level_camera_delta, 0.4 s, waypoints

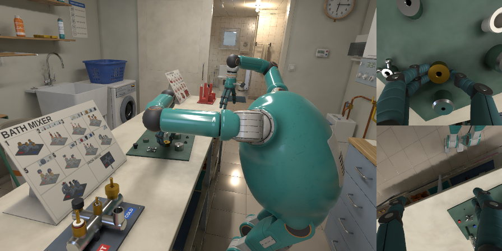R 245 300 1287, 0 100 1, -58 1 -82, 126, tips 0 -75 146, 12 74 147, -12 74 147. L -91 473 1101, -1 100 -2, 67 2 74, 35, tips 0 27 146, 12 -26 147, -12 -24 147. Base. Camera 501, 1 33 95, 100 -5 0

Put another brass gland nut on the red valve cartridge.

R500500500 L500476500501499500481t500482494i500514495m500513495 B500500500
